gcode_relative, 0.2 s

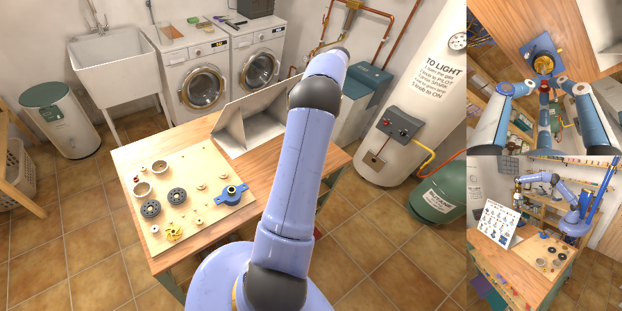R 432 -451 192, 1 1 -100, 54 -84 0, 16, tips 0 -15 146, 14 8 146, -14 8 146. Base. Head -29 49. Camera 9 113 754, 58 -32 -75, -48 -88 0

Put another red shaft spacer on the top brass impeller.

G91 G1 X0.3 Y0.5 Z-23.1 A-0.1 B0.2 C-0.2 S0.8
